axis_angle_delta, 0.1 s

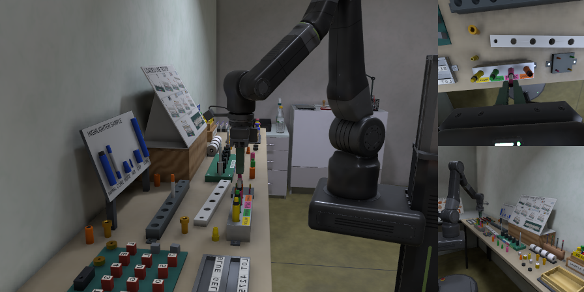R 346 229 149, 0 0 -100, 25 -97 0, 9. Base. Camera 54 1136 437, 35 -91 -23, -93 -36 0

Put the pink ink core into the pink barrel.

position: 0.0 0.0 -3.0; rotation: 0.90 -0.42 -0.07 0.1; gripper: 0.7
base: 0.0 0.0 0.0
